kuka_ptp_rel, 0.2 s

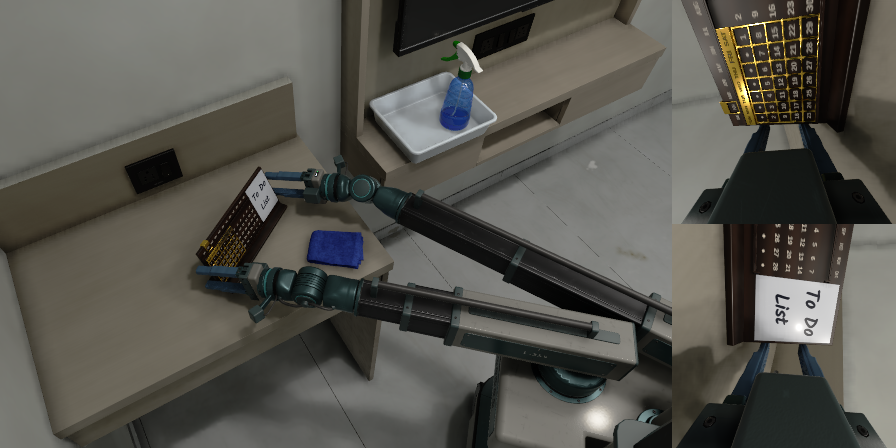R joints -72 235 235 51 -21 -140, 318 892 57, 2 97 -23, 5 23 97, 42. L joints 92 70 70 2 -13 -95, 30 943 56, -2 97 -23, -5 -23 -97, 42. Torso joints 396. Camera -484 518 1068, 57 15 -80, 26 -97 0

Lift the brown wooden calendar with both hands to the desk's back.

R: PTP_REL {A1 -0.10, A2 0.1, A3 0.1, A4 -0.22, A5 0.06, A6 0.22}
L: PTP_REL {A1 -0.83, A2 -0.7, A3 -0.7, A4 -3.50, A5 -0.04, A6 3.60}
